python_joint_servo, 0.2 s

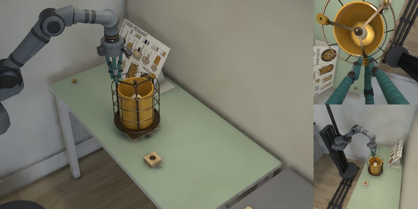R joints -7 22 40 65 -26 88 169, 651 -105 273, 1 -1 -100, -51 -86 0, 24. Torso joints 783. Base. Camera -99 -1427 1333, 46 62 -63, 80 -60 -1
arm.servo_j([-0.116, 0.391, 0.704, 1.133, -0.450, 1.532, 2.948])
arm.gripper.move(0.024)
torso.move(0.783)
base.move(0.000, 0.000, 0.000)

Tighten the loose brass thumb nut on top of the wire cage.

arm.servo_j([-0.115, 0.391, 0.705, 1.132, -0.450, 1.532, 2.948])
arm.gripper.move(0.039)
